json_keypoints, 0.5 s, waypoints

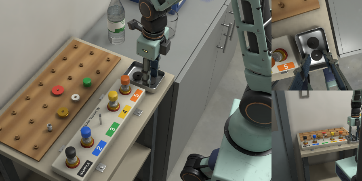R 368 -143 27, 1 0 -100, -14 -99 0, 42. Camera 115 690 961, 22 -62 -76, -94 -35 1
{"arm": {"points": [367.0, -142.7, 147.1, 372.4, -112.5, 27.0, 363.8, -173.8, 27.2]}}

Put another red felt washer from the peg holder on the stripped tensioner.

{"arm": {"points": [368.3, -140.9, 192.2, 374.4, -107.8, 72.2, 364.9, -175.0, 72.3]}}
